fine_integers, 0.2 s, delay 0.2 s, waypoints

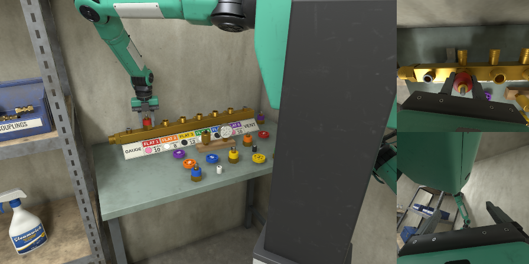R 158 25 331, -13 79 60, 90 -16 41, 110. L 253 720 107, -1 0 -100, 64 -77 0, 38. Base. Camera -581 -16 609, 77 45 -45, 49 -87 -2
15773,2487,33139,-4594,-9811,-17834,11000,25338,72047,10720,-29499,-10744,110,3764,0,0,0

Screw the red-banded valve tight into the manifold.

15693,2461,33153,-4577,-9878,-17785,11000,25292,72104,10639,-29453,-10881,118,5164,-28,48,0
